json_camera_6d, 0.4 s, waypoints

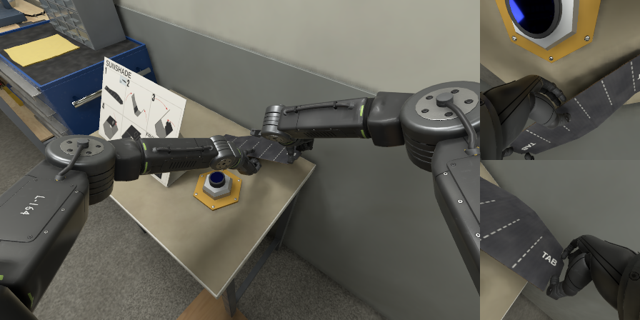R 172 -12 696, 22 75 62, 59 -61 53, 22, tips 14 15 91, 14 61 92, 5 38 52, -9 35 47, -18 35 43. L 44 -14 766, 52 -45 72, -18 -88 -43, 22, tips 12 -22 104, 20 -57 105, 5 -57 105, -8 -34 56, -18 -33 50. Base. Head 3 49. Camera 647, 0 -66 -75
{"right": {"position": [0.172, -0.012, 0.696], "rotation": [-0.778, -0.245, 0.579, 0.588, -0.610, 0.531], "gripper": 0.022, "thumb": [0.014, 0.015, 0.091], "index": [0.014, 0.061, 0.092], "middle": [0.005, 0.038, 0.052], "ring": [-0.009, 0.035, 0.047], "little": [-0.018, 0.035, 0.043]}, "left": {"position": [0.044, -0.014, 0.766], "rotation": [-0.833, -0.099, 0.544, -0.176, -0.885, -0.431], "gripper": 0.022, "thumb": [0.012, -0.022, 0.104], "index": [0.020, -0.057, 0.105], "middle": [0.005, -0.057, 0.105], "ring": [-0.008, -0.034, 0.056], "little": [-0.018, -0.033, 0.050]}, "base": [0.000, 0.000, 0.000], "head": [0.051, 0.851]}

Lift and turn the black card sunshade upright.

{"right": {"position": [0.172, -0.011, 0.696], "rotation": [-0.778, -0.245, 0.579, 0.588, -0.610, 0.531], "gripper": 0.007, "thumb": [0.014, 0.020, 0.090], "index": [0.015, 0.055, 0.089], "middle": [0.005, 0.037, 0.053], "ring": [-0.008, 0.034, 0.048], "little": [-0.018, 0.034, 0.043]}, "left": {"position": [0.046, -0.015, 0.769], "rotation": [-0.836, -0.100, 0.540, -0.175, -0.883, -0.435], "gripper": 0.022, "thumb": [0.012, -0.022, 0.104], "index": [0.020, -0.057, 0.105], "middle": [0.005, -0.057, 0.105], "ring": [-0.008, -0.034, 0.056], "little": [-0.018, -0.033, 0.051]}, "base": [0.000, 0.000, 0.000], "head": [0.048, 0.848]}
